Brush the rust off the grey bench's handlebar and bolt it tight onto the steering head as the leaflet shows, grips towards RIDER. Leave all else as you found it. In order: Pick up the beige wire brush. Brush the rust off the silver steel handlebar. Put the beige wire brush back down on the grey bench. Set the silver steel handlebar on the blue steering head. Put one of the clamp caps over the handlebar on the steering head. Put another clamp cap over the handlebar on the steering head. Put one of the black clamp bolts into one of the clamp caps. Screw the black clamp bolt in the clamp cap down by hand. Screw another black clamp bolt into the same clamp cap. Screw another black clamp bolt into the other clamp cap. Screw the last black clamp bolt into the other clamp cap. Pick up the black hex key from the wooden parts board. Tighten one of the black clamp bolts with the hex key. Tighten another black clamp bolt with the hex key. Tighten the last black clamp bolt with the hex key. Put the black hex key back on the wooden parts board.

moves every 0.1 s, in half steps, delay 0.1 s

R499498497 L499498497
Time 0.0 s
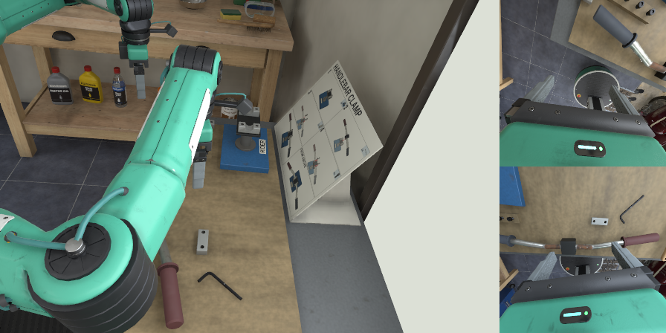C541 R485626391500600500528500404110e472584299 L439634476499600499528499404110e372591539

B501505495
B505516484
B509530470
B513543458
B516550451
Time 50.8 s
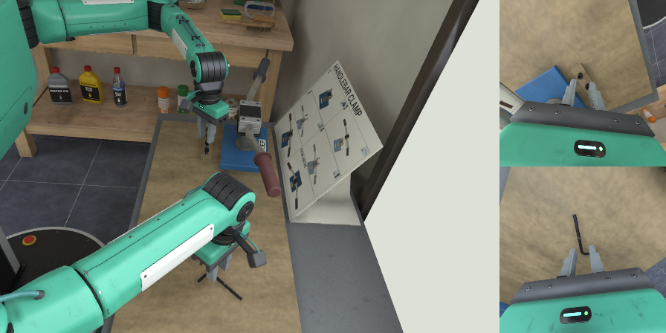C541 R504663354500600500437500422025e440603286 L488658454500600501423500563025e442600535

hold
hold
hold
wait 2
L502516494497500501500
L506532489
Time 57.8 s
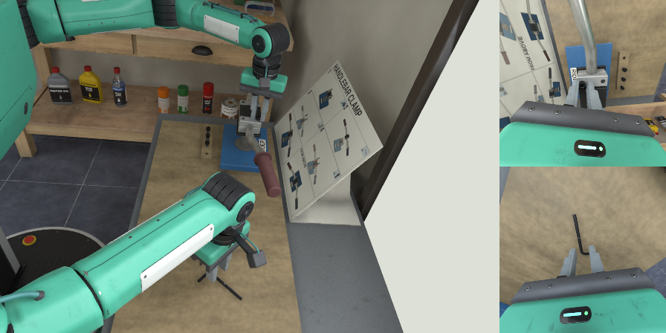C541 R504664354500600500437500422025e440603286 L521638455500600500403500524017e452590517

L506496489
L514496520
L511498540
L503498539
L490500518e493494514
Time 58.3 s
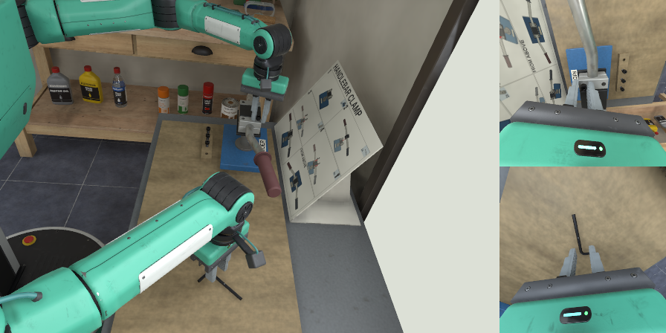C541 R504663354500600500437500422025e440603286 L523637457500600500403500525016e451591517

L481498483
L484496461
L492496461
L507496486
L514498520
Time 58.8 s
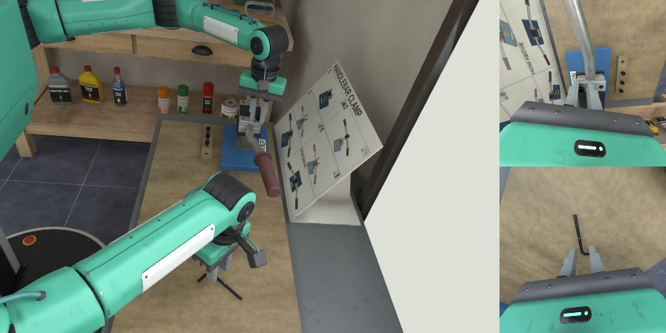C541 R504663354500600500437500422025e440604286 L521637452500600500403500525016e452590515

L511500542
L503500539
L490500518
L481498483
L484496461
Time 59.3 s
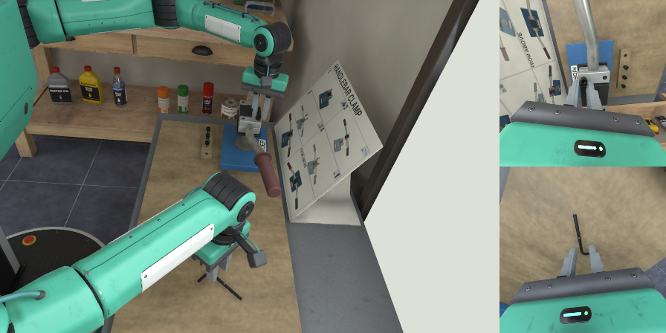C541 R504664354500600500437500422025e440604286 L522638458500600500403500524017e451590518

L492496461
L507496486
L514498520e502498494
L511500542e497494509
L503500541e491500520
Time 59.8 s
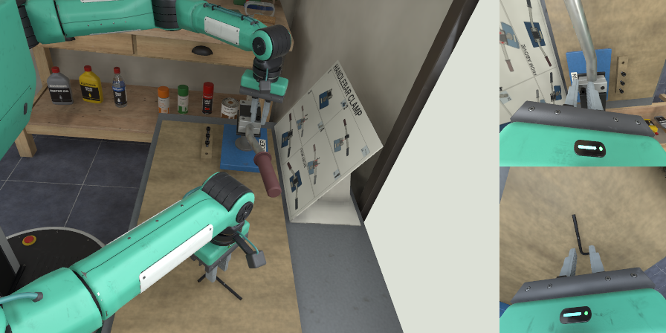C541 R504663354500600500437500422025e440603286 L522637454499600500403499525017e452590516

L490500518
L483498483
L484498461
L492496461
L505496485
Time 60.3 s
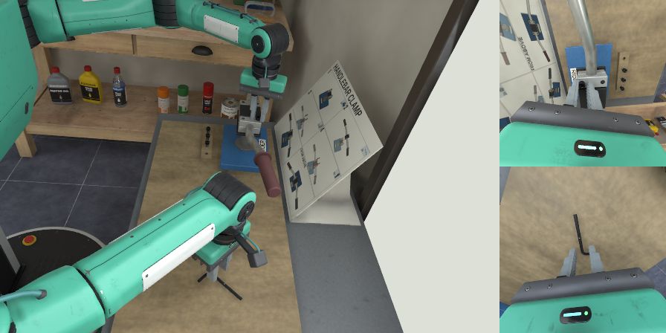C541 R504664354500600500437500422025e440603286 L521638453501600500403500525016e452590516

L514498520
L511500542
L503500539
L488500515
L481498483
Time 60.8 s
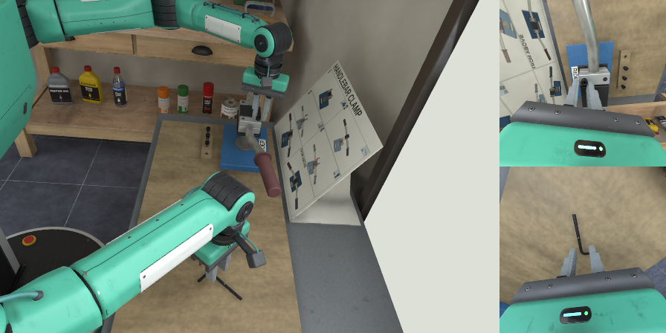C541 R504664354500600500437500422025e440603286 L523638458500600500403500525016e451591518

L484496461e507494481
L494496464
L507496486
L514498520
L511500542
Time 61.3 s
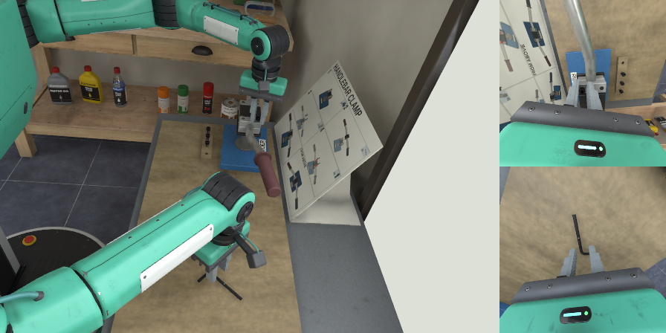C541 R504663354500600500437500422025e440603286 L522637452500600500403500525017e452590515

L503500539
L490500518
L481498483
L482496460
L492496461
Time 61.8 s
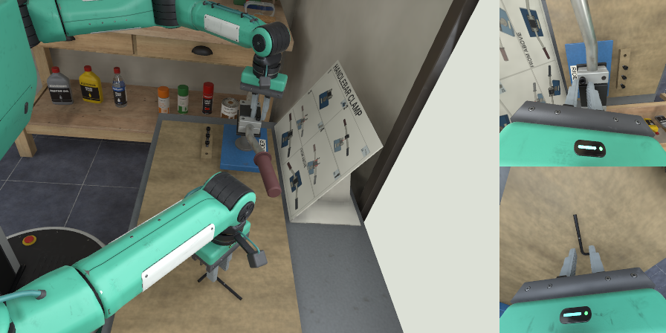C541 R504664354500600500437500422025e440603286 L522638456501600500403501524017e452590517

L507496486
L514498520
L511500542
L503500539
L488500515e493498514
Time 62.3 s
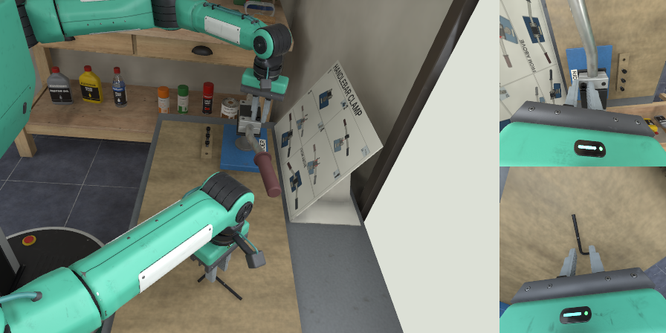C541 R504663354500600500437500422025e440603286 L523637457500600500403500524016e451591517

L481498483e501492496
L483494462
L494496464
L505496485
L514498515
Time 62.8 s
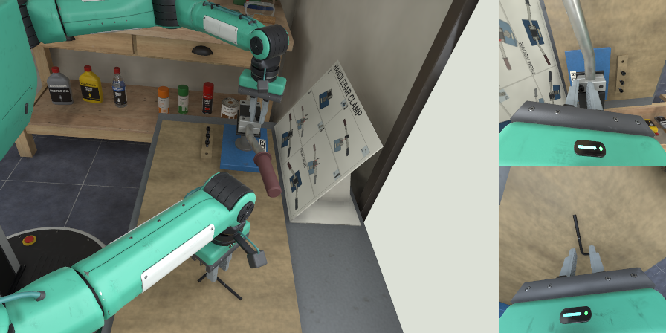C541 R504663354500600500437500422025e440603286 L521637452500600500403500525016e452590515

L512500532
L511500529
hold
hold
hold
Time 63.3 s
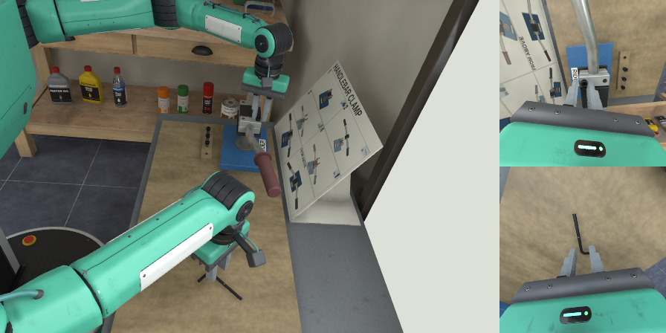C541 R504663354500600500437500422025e440603286 L523637456499600500403499525017e452590516

L494500511
L487500512
L484498490
L485496465
L493496466
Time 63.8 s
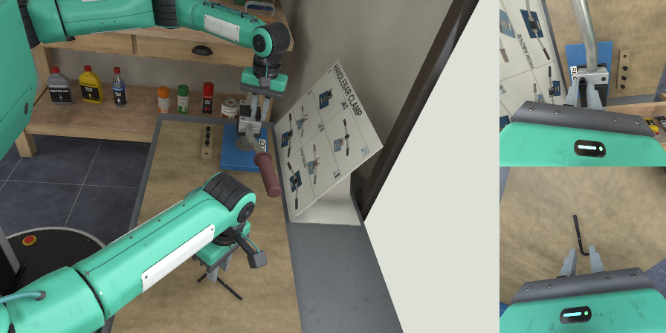C541 R505664354500600500437500422025e440603286 L522638456500600500403500524017e452590517

R496496499 L507496486
L515498518
L511500540
L503500539
L490500518e492498516
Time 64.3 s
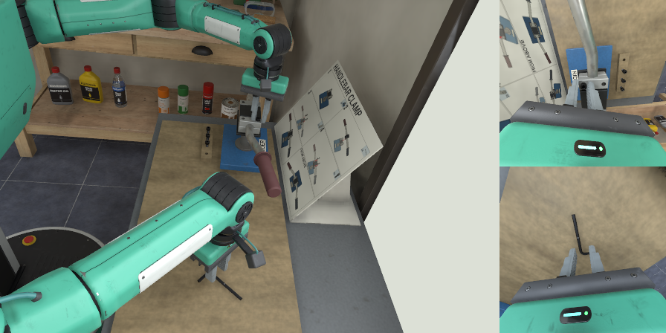C541 R504663354500600500437500422025e440603286 L523637457500600500403500525016e451591517

L480498485e501492498
L482496460
L492496461
L505496480
L512498513
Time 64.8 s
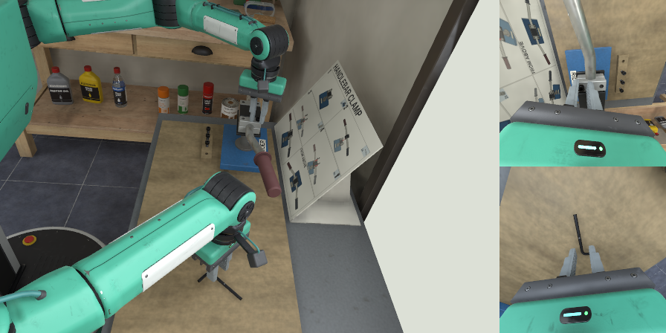C541 R504663354500600500437500422025e440603286 L521637452500600500403500525016e452589515

L512500532
L511500536
hold
hold
hold
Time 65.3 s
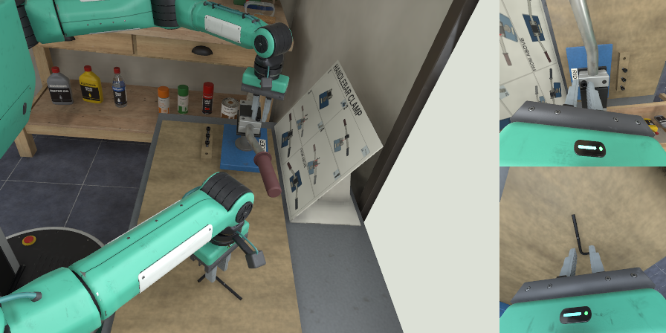C541 R504663354500600500438500422025e440603286 L523637456499600500403499525017e452590516

L495498509
L488498511
L482498490
L484498467
L493498466
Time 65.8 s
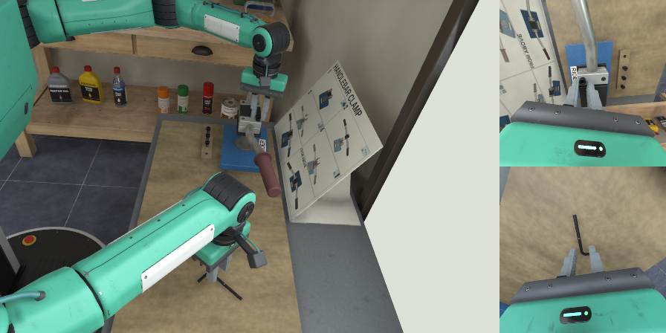C541 R504664354500600500437500422025e440603286 L522638456500600500403500524017e452590517

L506496483
L512498513
L512500532
L512500534
R501500504500500500500
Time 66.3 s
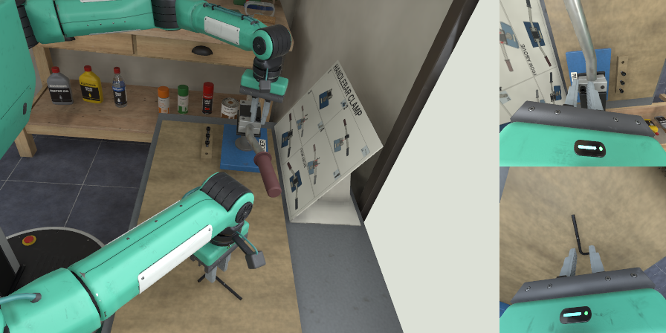C541 R504663353500600500437500422025e440603286 L522637455499600500403499525017e452591516

hold
R498498499
L503496503501500498503
L499492504
L493488502
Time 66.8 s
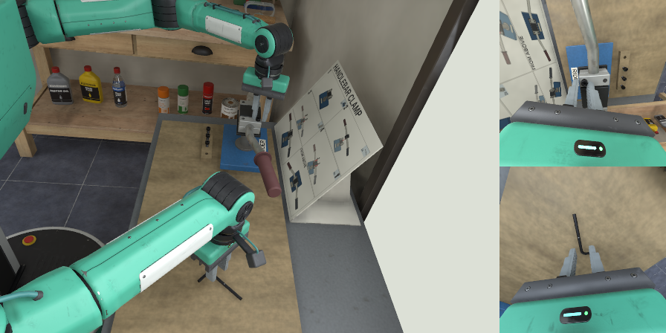C541 R504663354500600500437500422025e440603286 L523637457499600500403499525021e452590516

L489476500e497484501
L487466502501502498500
L462460506503512497500
L433466509505524498503
L414488510507530498500
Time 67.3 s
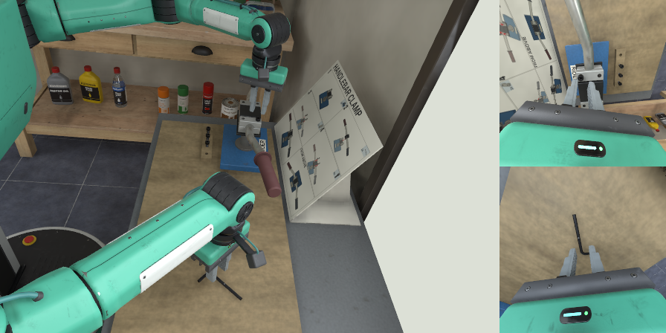C541 R504663354500600500437500422025e440603286 L517630457501600502405501531020e449586522

L405514511509530499500e471504551
L409540511509532499500e472514550
L418556510507532498500e477526543
L432572508508532496500e479530537
L445582506508530496500
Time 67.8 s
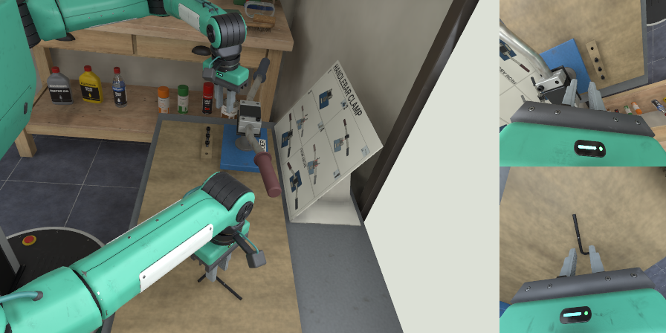C541 R504663354500600500437500422025e440603286 L495638460506599508418500557023e441590535

L463580504505524498500
L480572504503516499500
L491552501
L496530501500502500500
L497514501
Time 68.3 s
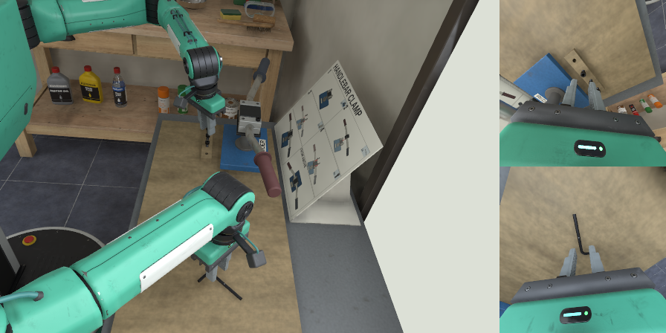C541 R504663354500600500437500422025e440604286 L488657461510599510428500569023e440598538

L497502501
hold
hold
hold
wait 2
L501520503
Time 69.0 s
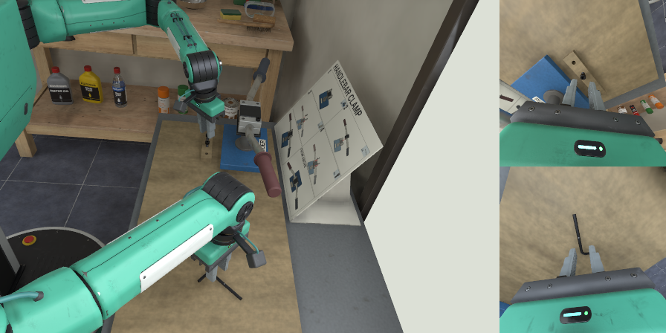C541 R504663354500600500437500422025e440604286 L488658461510599510428500570023e440598538

L501540503
L501542503
L499532502
L497516501
hold
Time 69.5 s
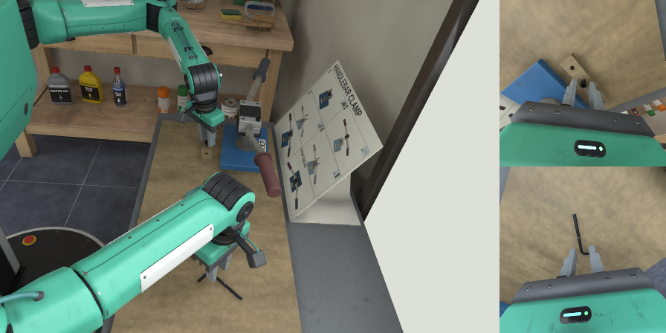C541 R504663354500600500437500422025e440604286 L488667461510599510428500570023e440603538

hold
L497498501500500500477
hold
hold
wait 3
L498474499e503484497
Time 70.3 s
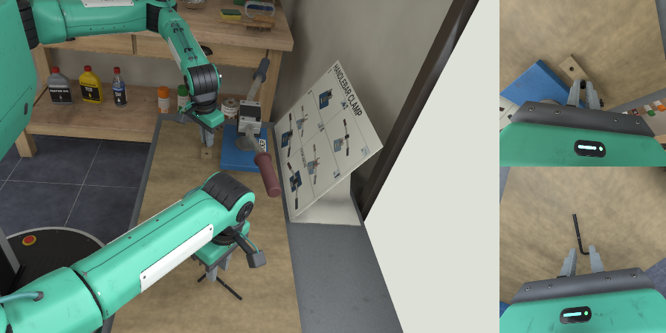C541 R504663354500600500437500422025e440604286 L488667461510599510428500570012e440603538

L500448500e503472499
L503428497501494498500e504466495
L508420496500486500500e509464486
L517416493500482500500e514464479
L525412490500480500500e516462474
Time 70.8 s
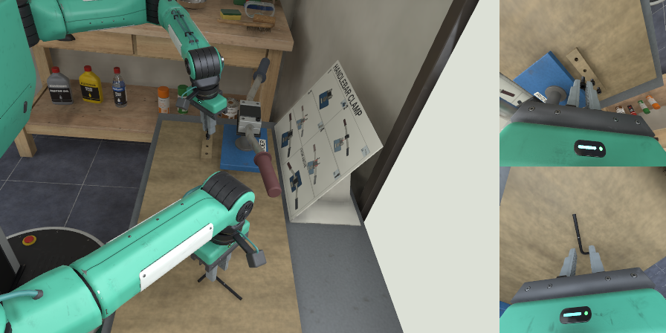C541 R504664354500600500437500422025e440603286 L490651460509599511424500565012e441593536

L532414488500480500500e518458468
L537418485500480500500
L545422482500480500500
L553432480501480498500
L556460479501484498500
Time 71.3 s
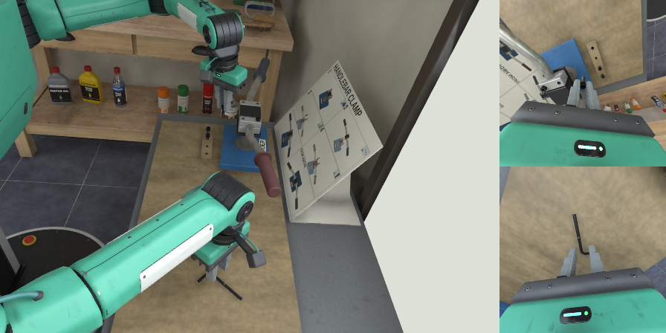C541 R504663354500600500437500422025e440603286 L501629456506599512413499549012e447583525

L553484480501486498500
L532504488
L510512497499496497500
L497508503
L495502502500500500500
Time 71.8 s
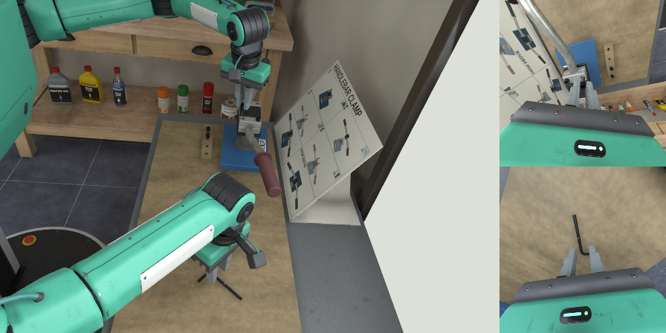C541 R504663354500600500437500422025e440603286 L511627452506599513409500541012e450583519

L497500501
hold
hold
hold
hold
L497498503
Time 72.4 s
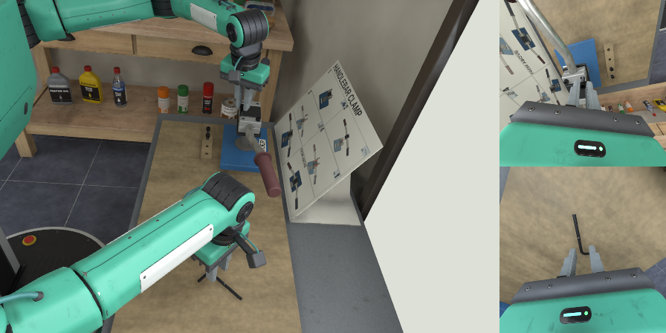C541 R504663354500600500437500422025e440603286 L510628453506599513409500541012e450583518

hold
hold
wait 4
L500502506
L504504512
L505506515
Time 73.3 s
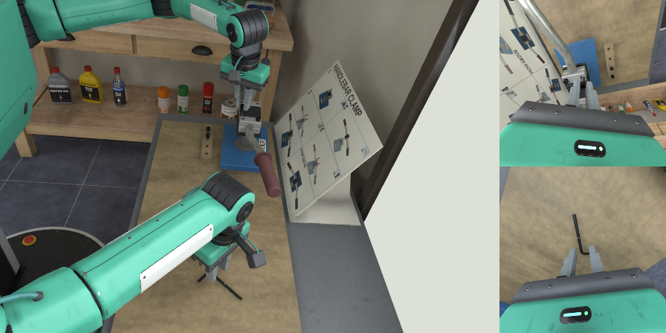C541 R504663354500600500437500422025e440603286 L511628454506599513409500541012e450584519

L504508512
L502508507
L501510504
L499512502e501500498
L497514501e500504500
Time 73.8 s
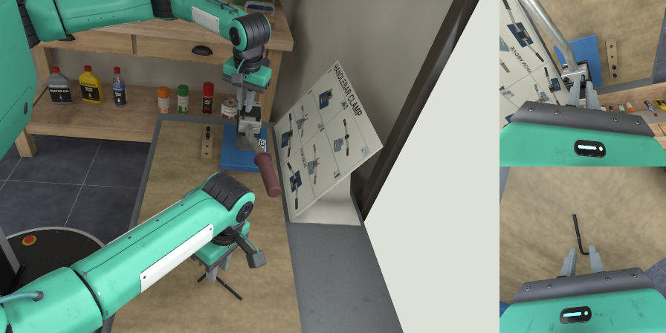C541 R504663354500600500437500422025e440603286 L512631455506599513409500541012e449585520

hold
hold
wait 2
L498498499
hold
hold
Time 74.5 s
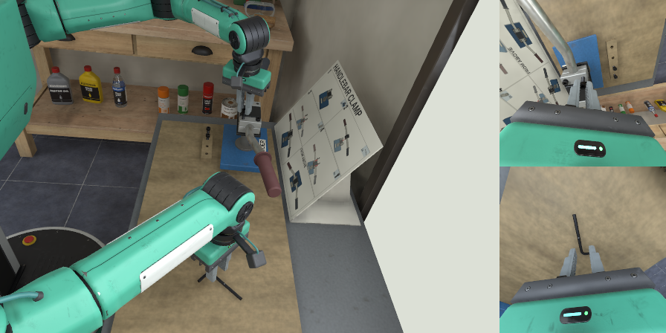C541 R504663354500600500437500422025e440603286 L512632455506599513409500541012e449585520

hold
L497506501
L497514501
L497520501
L497518501
L497510501
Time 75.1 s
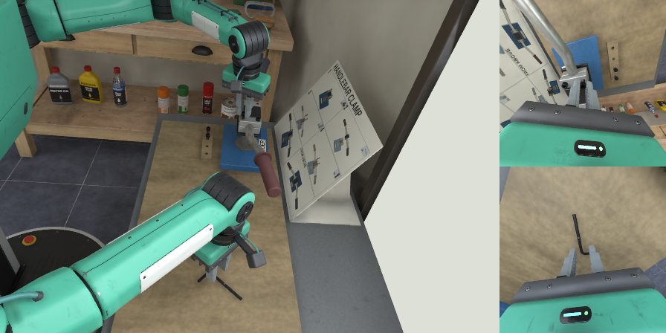C541 R504663354500600500437500422025e440603286 L512636455506599513409500541012e450587520

hold
hold
hold
L500500500498500499510
L500500500498500499504
hold
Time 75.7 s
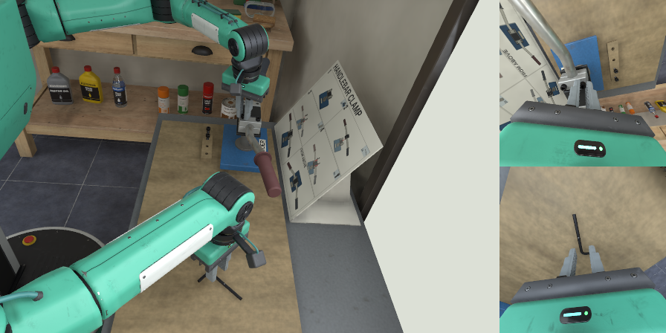C541 R504663354500600500437500422025e440603286 L512637455506599513409500541021e450588520

hold
L496498505493500502500
L497500509480500508500
L492502504477500511500
L484502486
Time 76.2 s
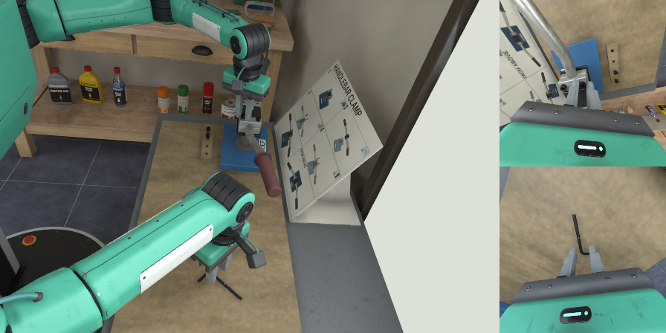C541 R504663354500600500437500422025e440603286 L512637456502600504409500541016e448591524

L486500474
L497498478500502500500
L513496500
L519498530e500494500
L515498541e494496513
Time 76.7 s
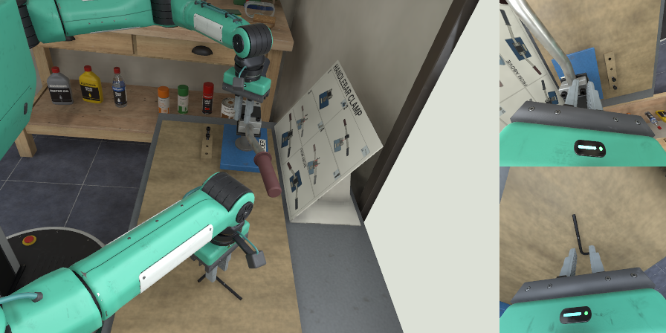C541 R504663354500600500437500422025e440603286 L511637453499600501409499542017e449591522

R501500503 L502498530
L487500502
L476498472
L481496464
L497496473
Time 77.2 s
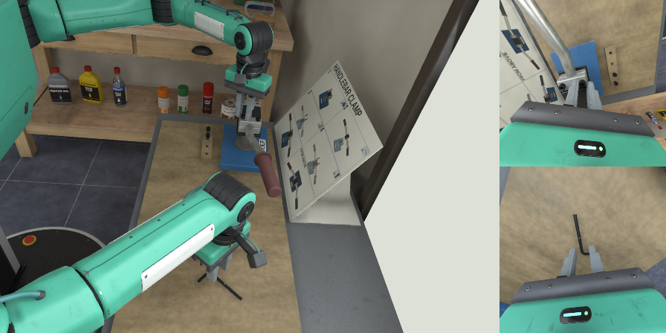C541 R504664354500600500437500422025e440603286 L511638454500600500409500541016e449591523

L513496500
L519500530
L517500542
L502500530
L484498503
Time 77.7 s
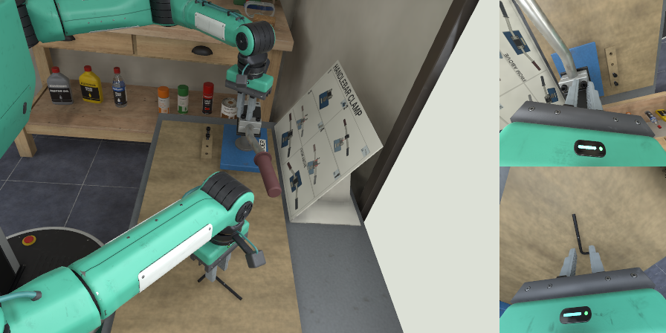C541 R504663354500600500437500422025e440603286 L513637457500600500409499541016e448591524

L476498472
L482496462e508496482
L497496473e510494478
L513496500
L521500531
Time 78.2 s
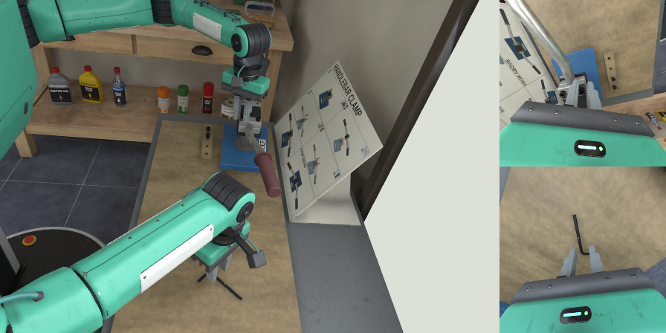C541 R504663354500600500437500422025e440604286 L511637452500600501409500542017e449590522

L515500541
L500500530
L485500501
L476498472
L481496464
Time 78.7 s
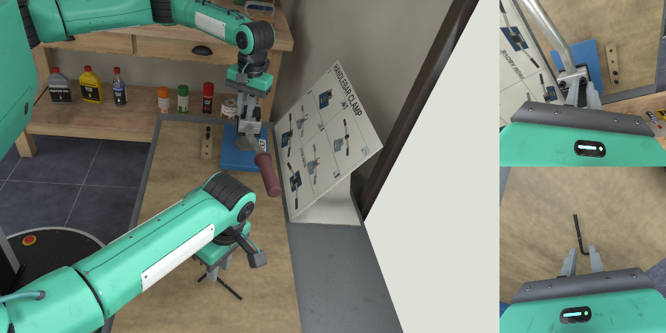C541 R504664354500600500437500422025e440604286 L512638457500600500409500541017e448591524

L497496473
L513496500
L521498531
L517500542
L500500530
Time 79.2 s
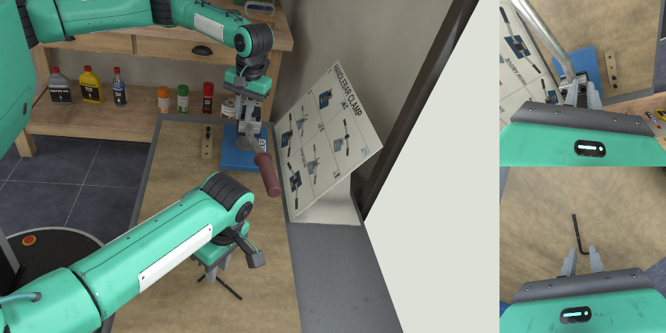C541 R504663354500600500437500422025e440604286 L513637456499600501409499541017e448591523

L485500501e495496509
L476496472e502492494
L481496464
L497496473
L513496500
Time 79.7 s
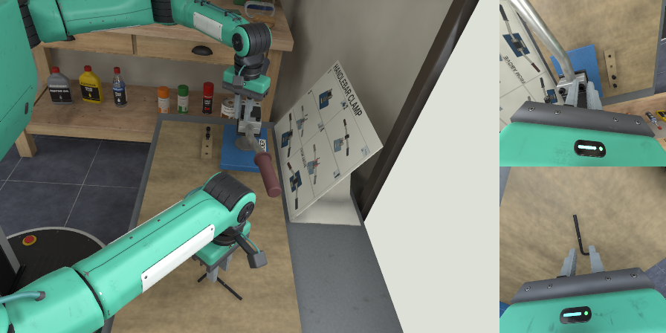C541 R504663354500600500437500422025e440603286 L510637453500600501409500541016e449590522

L521498531
L515500541
L500500530
L485500501
L476496472
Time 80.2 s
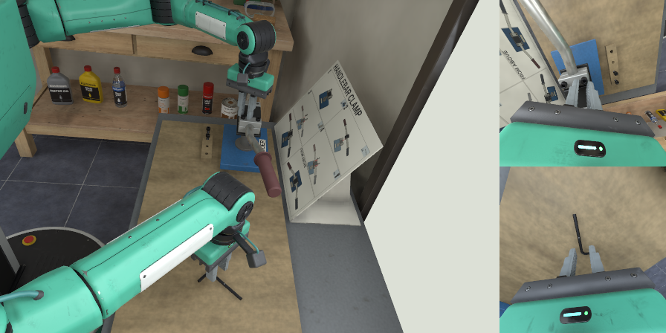C541 R504664354500600500437500422025e440603286 L513638458500600500409500541016e448591525

L481496464
L497496473
L513498500
L519500530
L517500542
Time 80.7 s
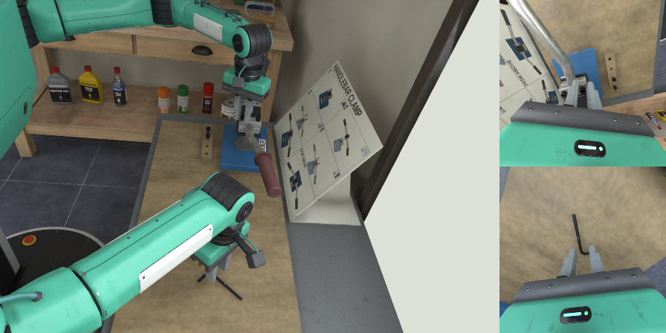C541 R504663354500600500437500422025e440603286 L511637453499600501409499542017e449591522

L502500530
L484498503e495496509
L476496472e502496494
L481496464e512498479
L497498473e513498475
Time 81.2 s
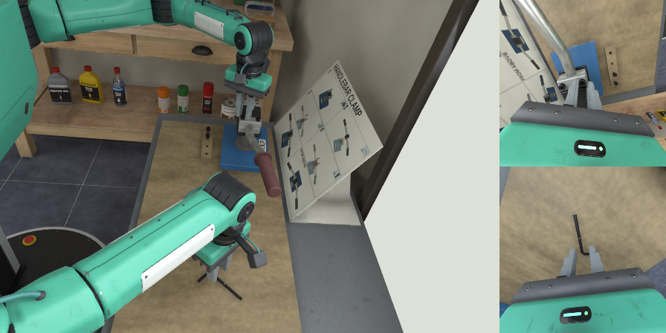C541 R504664354500600500437500422025e440603286 L511637454500600500409500541016e449590523

L511498498
L517498523
L517498531
L512498519
hold
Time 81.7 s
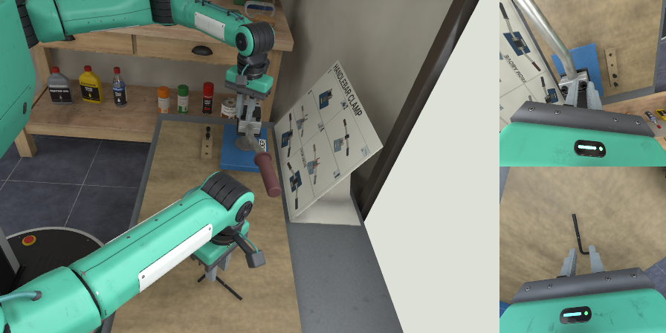C541 R504663354500600500437500422025e440603286 L513637456499600501409499541017e449590523

hold
L497498508
L490498511
L482500492
L477498469
